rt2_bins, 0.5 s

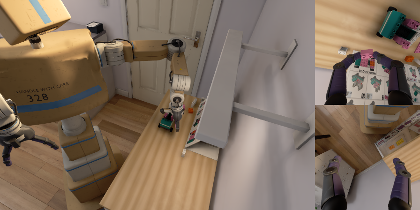R 283 -121 1081, 0 0 -100, 0 100 0, 126, tips 0 -74 146, 0 74 147. L 280 518 907, 3 13 -99, -88 47 3, 25, tips 0 20 146, 0 -22 146. Base. Camera 760 107 1660, -62 36 -70, 46 89 5

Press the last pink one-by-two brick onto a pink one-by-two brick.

0 128 128 128 128 128 128 0 128 128 128 128 128 128 38 134 139 127 127 54 234 128 128 128 128 128 128 128 128 128
